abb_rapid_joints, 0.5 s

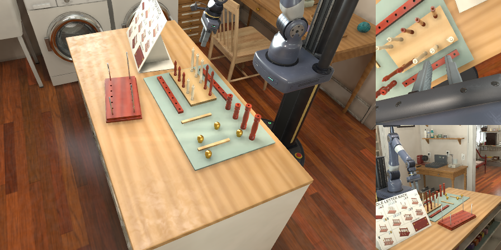R joints 15 18 103 0 44 -1, 455 -108 204, 23 -6 -97, -25 -97 0, 27. Torso joints 575. Base. Camera 1040 961 891, -32 -63 -71, -91 41 4
MoveAbsJ [15.2,18.5,103.5,-0.1,44.4,-0.7], vmax, fine, tool0;
g_MoveTo 26.6;
Set_torso [575.3];
Set_base [0.0,0.0,0.0];

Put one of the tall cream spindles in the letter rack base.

MoveAbsJ [15.1,18.5,103.5,-0.1,44.4,-0.6], vmax, fine, tool0;
Set_base [3.1,-47.9,-0.1];
